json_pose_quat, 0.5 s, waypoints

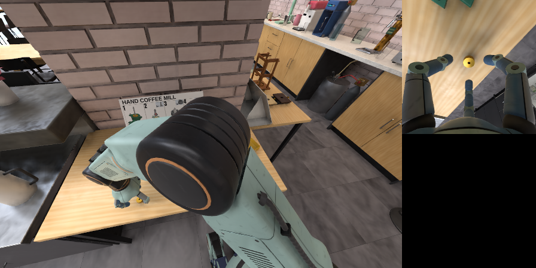R 276 429 48, 0 1 -100, -100 -1 0, 66, tips 0 -42 147, 34 20 147, -35 20 147. Base. Camera 55 197 638, 66 -11 -74, -17 -99 0
{"arm": {"position": [0.276, 0.429, 0.048], "rotation": [0.003, -0.709, 0.705, 0.001], "gripper": 0.066, "thumb": [0.000, -0.042, 0.147], "index": [0.034, 0.020, 0.147], "middle": [-0.035, 0.020, 0.147]}, "base": [0.000, 0.000, 0.000]}

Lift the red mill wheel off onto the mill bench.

{"arm": {"position": [0.290, 0.407, 0.206], "rotation": [0.002, -0.681, 0.732, 0.002], "gripper": 0.134, "thumb": [0.000, -0.074, 0.147], "index": [0.065, 0.038, 0.147], "middle": [-0.065, 0.037, 0.146]}}
